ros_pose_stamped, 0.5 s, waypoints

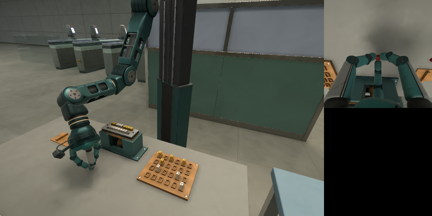R 480 258 51, 1 0 -100, 6 -100 0, 11, tips 0 -14 152, 12 7 152, -12 7 152. Base. Camera 526 756 486, -53 -73 -43, -81 58 2
pose: {position: {x: 0.4796, y: 0.2577, z: 0.0509}, orientation: {x: -1.000, y: -0.031, z: -0.003, w: 0.002}}
gripper: {position: 0.0110}
thumb: {thumb_x: 0.0000, thumb_y: -0.0138, thumb_z: 0.1522}
index: {index_x: 0.0119, index_y: 0.0069, index_z: 0.1521}
middle: {middle_x: -0.0120, middle_y: 0.0069, middle_z: 0.1522}
base: {forward: 0.0000, left: 0.0000, turn_left: 0.000}

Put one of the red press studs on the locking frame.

pose: {position: {x: 0.3658, y: 0.2480, z: 0.1367}, orientation: {x: -1.000, y: -0.031, z: -0.001, w: 0.001}}
gripper: {position: 0.0000}
thumb: {thumb_x: 0.0000, thumb_y: -0.0125, thumb_z: 0.1517}
index: {index_x: 0.0094, index_y: 0.0052, index_z: 0.1507}
middle: {middle_x: -0.0094, middle_y: 0.0052, middle_z: 0.1507}
